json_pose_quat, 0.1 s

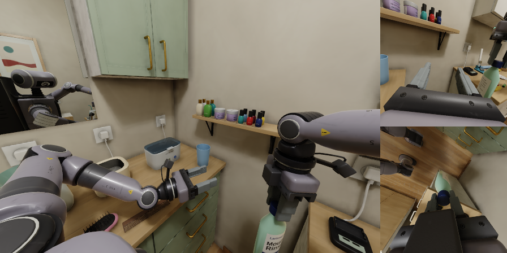R 445 64 186, 0 0 -100, 77 63 0, 30. L 449 275 161, 90 -42 7, -42 -91 -2, 62. Head 43 18. Camera 127 64 474, 70 65 -31, 68 -73 0
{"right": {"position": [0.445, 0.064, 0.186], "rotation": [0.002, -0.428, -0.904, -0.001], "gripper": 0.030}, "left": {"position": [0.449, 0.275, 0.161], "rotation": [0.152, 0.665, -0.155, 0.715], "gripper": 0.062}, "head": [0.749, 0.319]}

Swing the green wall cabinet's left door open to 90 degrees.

{"right": {"position": [0.445, 0.064, 0.187], "gripper": 0.010}, "left": {"position": [0.463, 0.314, 0.206], "rotation": [0.096, 0.658, -0.108, 0.739], "gripper": 0.059}}
